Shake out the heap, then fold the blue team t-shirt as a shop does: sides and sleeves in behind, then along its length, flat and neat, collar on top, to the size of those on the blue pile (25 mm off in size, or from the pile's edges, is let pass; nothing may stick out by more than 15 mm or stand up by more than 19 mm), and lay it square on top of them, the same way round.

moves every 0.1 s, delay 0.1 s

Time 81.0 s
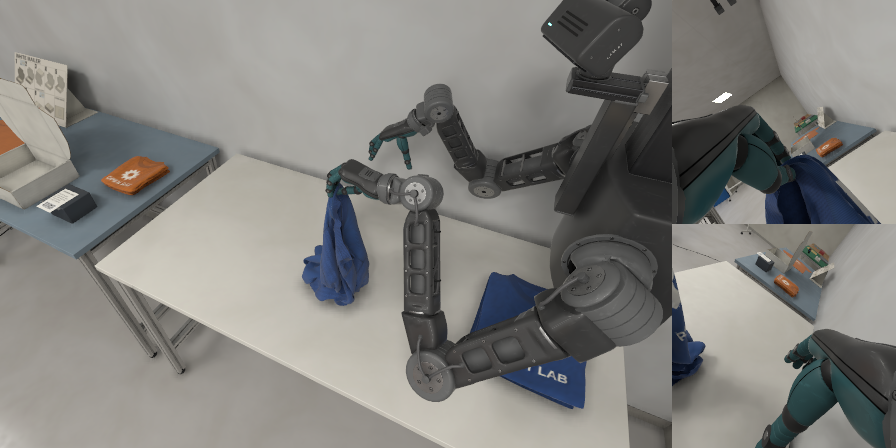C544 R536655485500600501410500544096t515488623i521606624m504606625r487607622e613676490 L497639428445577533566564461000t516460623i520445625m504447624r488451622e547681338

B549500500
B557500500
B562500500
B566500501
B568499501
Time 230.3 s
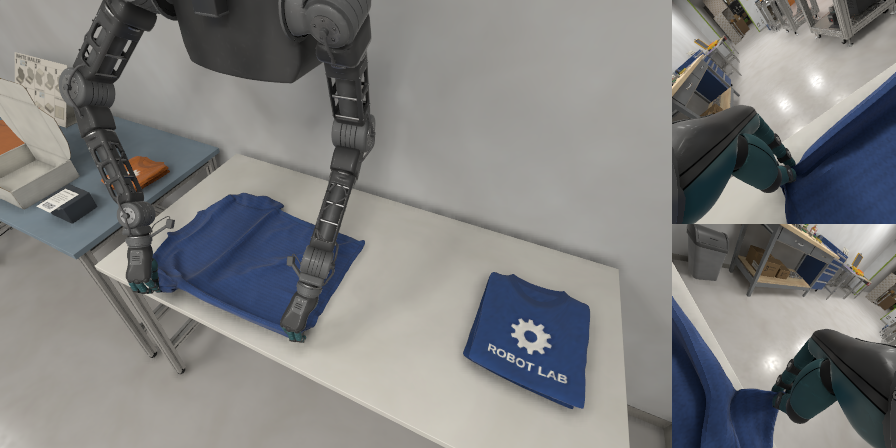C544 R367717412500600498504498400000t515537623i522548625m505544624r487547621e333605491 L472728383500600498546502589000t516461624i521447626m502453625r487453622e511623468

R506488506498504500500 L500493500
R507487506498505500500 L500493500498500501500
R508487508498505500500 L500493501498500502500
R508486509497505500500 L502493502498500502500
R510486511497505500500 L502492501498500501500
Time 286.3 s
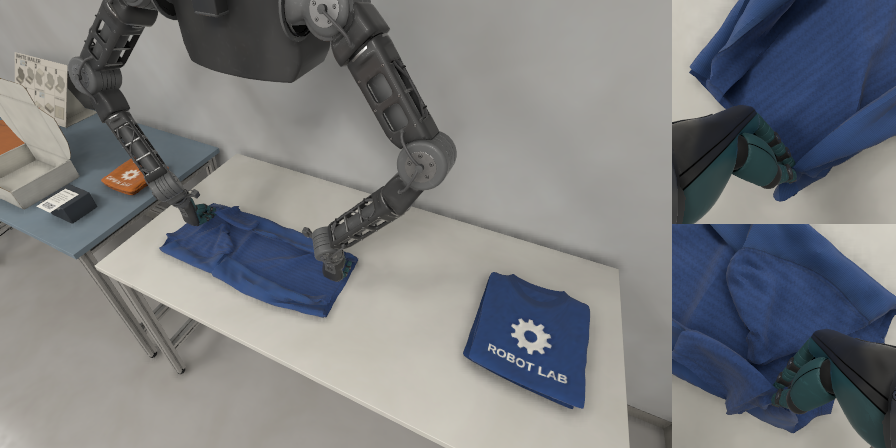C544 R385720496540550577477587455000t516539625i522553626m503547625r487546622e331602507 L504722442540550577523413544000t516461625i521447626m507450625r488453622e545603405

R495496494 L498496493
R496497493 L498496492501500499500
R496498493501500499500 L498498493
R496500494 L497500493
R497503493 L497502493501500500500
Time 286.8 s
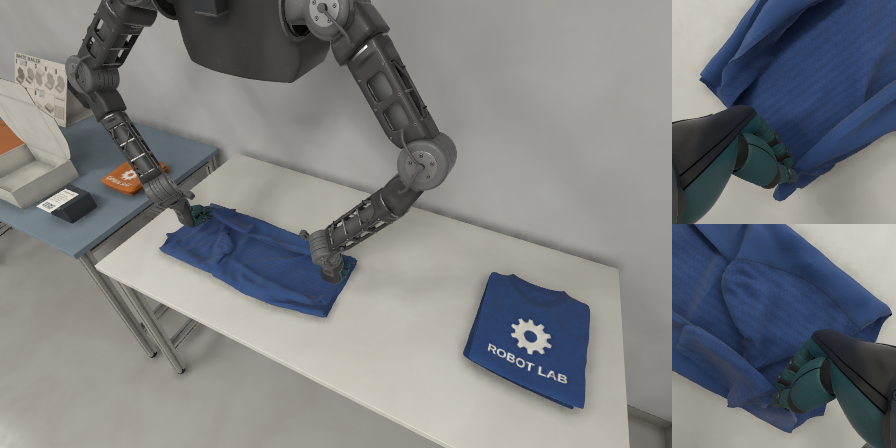C544 R383718493541549577478587457000t516539625i522553626m503547625r487546622e330601506 L503720439541549577523413543000t516461625i521447626m507450625r488453622e545603404

R497505494501500500500 L497504494
R498505494 L498505495
R497506495 L498506496501500499500
R498506496 L497506496
R498505496501500500500 L498505497
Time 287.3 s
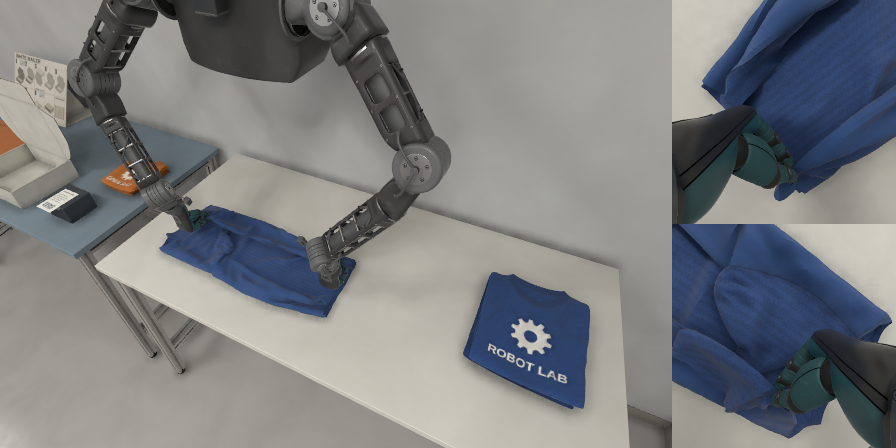C544 R381721490541548578478588458000t516539625i522553626m503547625r487546622e332603503 L502723436541547578522412541000t516461625i521447626m507450625r488453622e541605404

L499502498
L500501499
hold
hold
R500501500
hold
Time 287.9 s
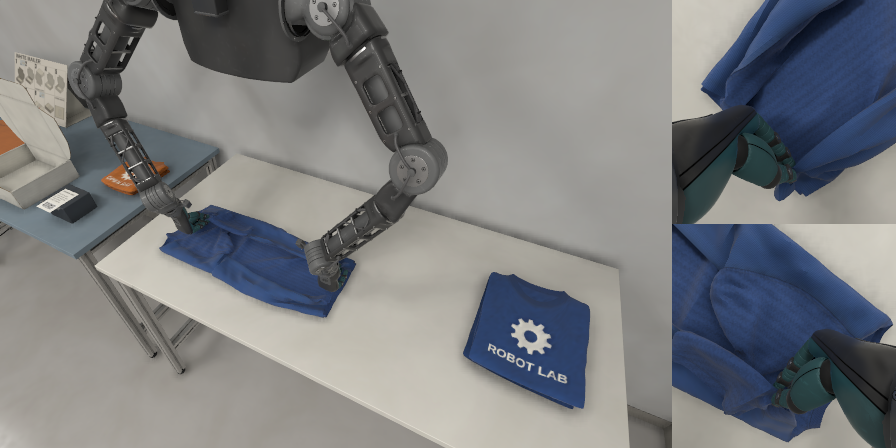C544 R381722489541547578478588458000t516539625i522553626m503547625r487546622e332604502 L502724435541547578522412542000t516461625i521447626m507450625r488453622e541605404

Rt504539479r500501500 Li498523489
Rt502529486i498484492m501496496r500505500 Lt502470486i498515493m497506496r499496500
Rt500507496i499500498m500509500r500509500 Lt500493495i500497499m498495499r499487500
Rt499491499i499511499m500517500r499520502 Lt500509499i501489500m499488500r500484500
Rt499486500i500511499m501516500r500515500 Lt500513500i503489500m499486501r501490499
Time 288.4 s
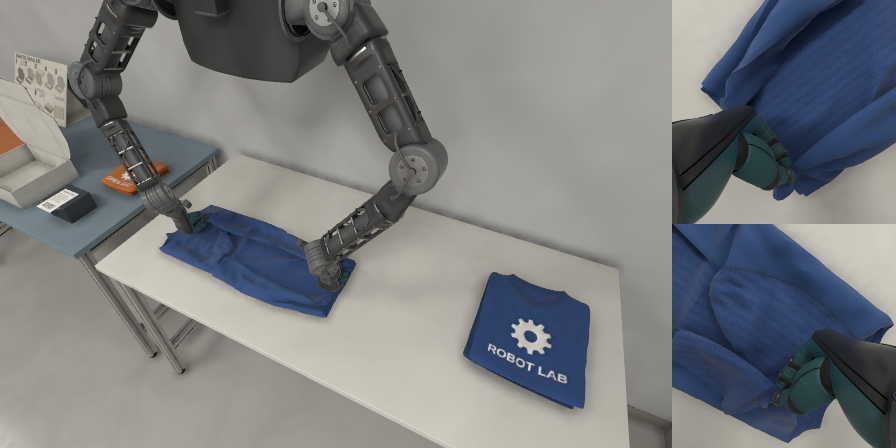C544 R381722489541547578478588459000t516541624i521556626m503553625r487554622e332604502 L502724435541547578522412542000t515459624i520444626m505447624r487445622e541605404

Rt499485501i500511499m501513500 Lt499515501i501490500m499487501r501493500
Rt499494500i500504500m500504500 Lt500506500i500496499m499494500r500496500
Rt500499500 Lt500501500i500499500m500499500
Rt500501500m500498500 Li500501500
Lt500499500
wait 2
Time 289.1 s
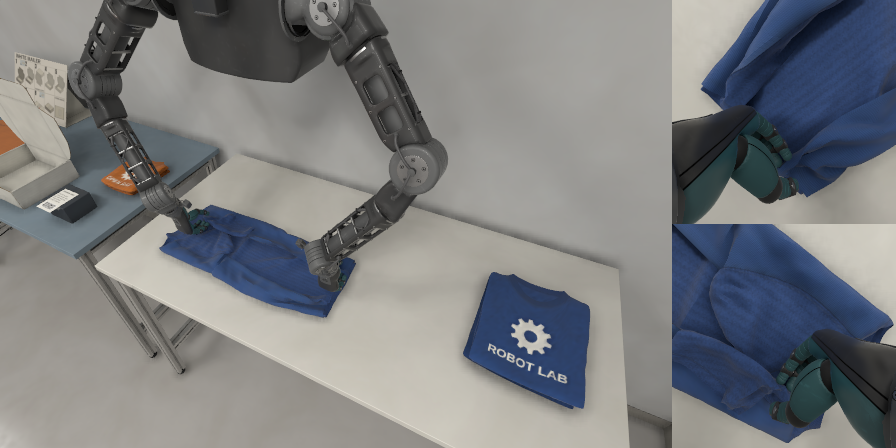C544 R381722489541547578478588459023t515528624i521566625m504565625r487566622e332604502 L502724435541547578522412542023t515472624i521434625m504434625r487434622e541605404

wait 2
R500499499
R498497497499500500500 L498498497
R496495494 L497495493499500501500
R495494491 L495493490
R496493490499500501500e494495496 L495492489499500500500
R495491489498500501500 L494491489499500500500
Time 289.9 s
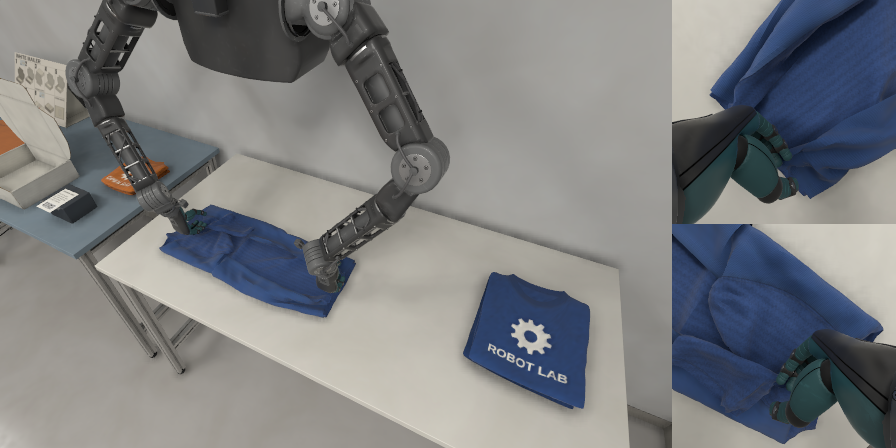C544 R380719486540548578477588457023t515528624i521566625m504565625r487566622e331602502 L500721432541548578522412543023t515472624i521434625m504434625r487434622e541604402

R494489489498500501500 L495490489498500501500
R494486489496500502500 L495486489496500503500
R495484489494500503500 L495483489493500504500
R495482491492500504500 L495481490491500504500
R496480492490500505500 L496479491490500505500
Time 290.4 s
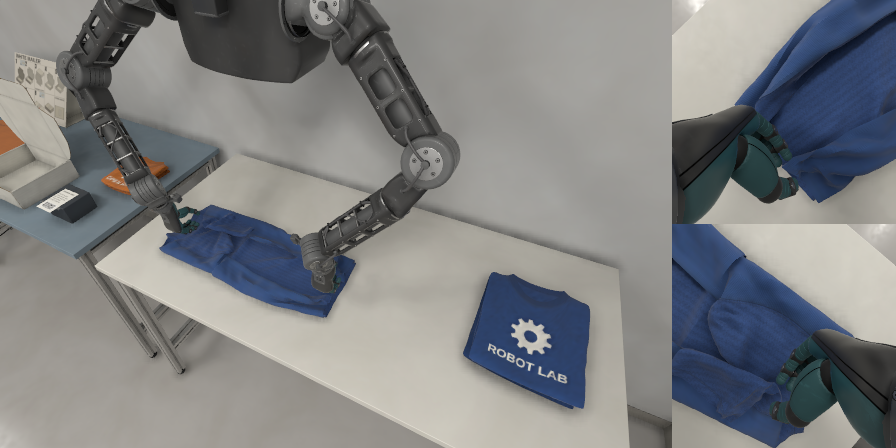C544 R377712480538557573473582449023t515528624i521566625m504565625r487566622e326597504 L497714426538558572527418551023t515472624i521434625m504434625r487434622e547598400

R497479495489500506500 L497477494490500506500
R499478497489501506500 L499476496490500506500e518479498
R500478500489501506500 L500476500489500506500
R501478502489500506500 L501476501489500506500
R503479505490500505500 L502477504489499506500
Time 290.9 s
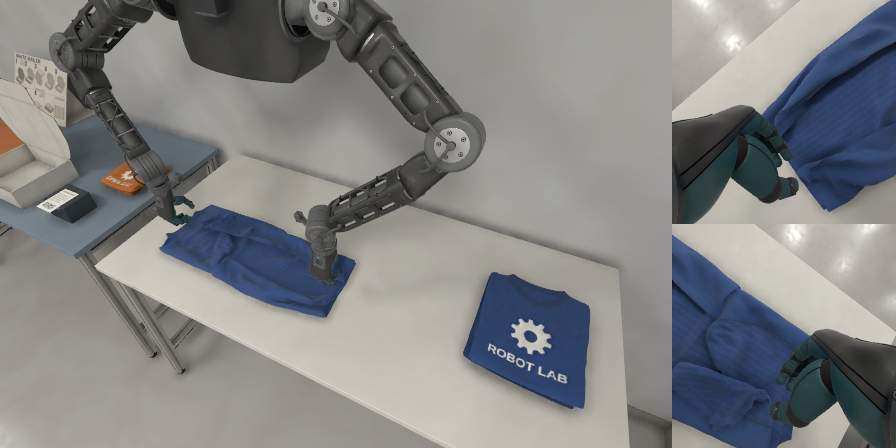C544 R376702478532573560465568435023t515528624i521566625m504565625r487566622e322590512 L496703423532573560534432565023t515472624i521434625m504434625r487434622e555590400

R503480505490500505500 L502479503490499505500
R502483505491500505500 L502481504491500505500
R502485504492500504500 L501484504492500504500
R502491502495500502500 L501490503
L500497501499500501500
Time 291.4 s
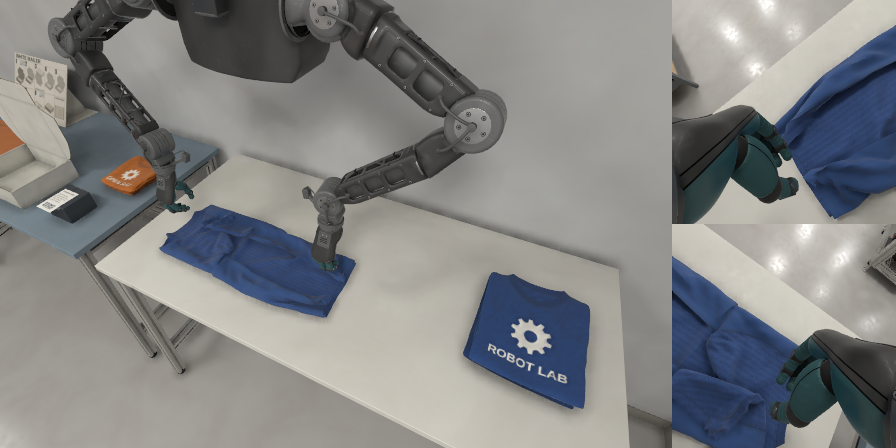C544 R377693480525585547461553425023t515528624i521566625m504565625r487566622e320582521 L496693425525585547539447575023t515472624i521434625m504434625r487434622e563581403

hold
hold
hold
hold
Lt504498500i500496501m500499500
Lt527487498i501477501m499487504r500494501
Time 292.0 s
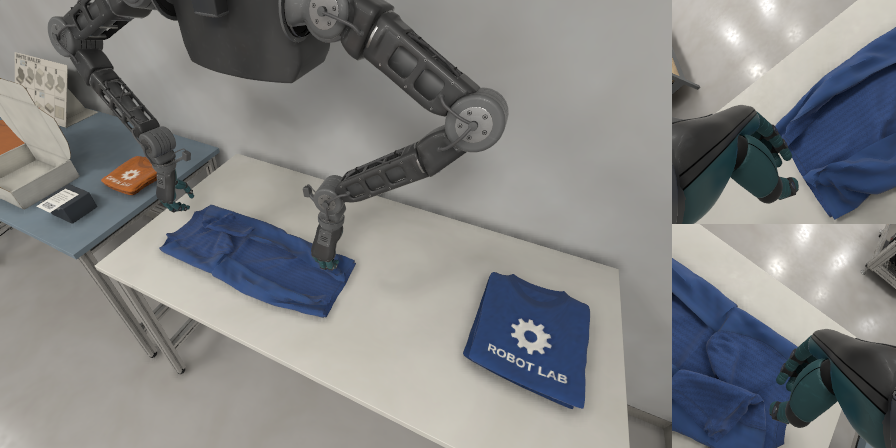C544 R377693480525585547461553425023t515528624i521566625m504565625r487566622e320582521 L496693425525585547539447575023t515472624i521434625m504434625r487434622e563581403

Lt546468486i503450492m499455503r498473503
Lt545451469i504440480m500437493r496444493
Lt520444458i504450473m501435476r496435478
Lt495454463i502474481
Lt488475479i501489490
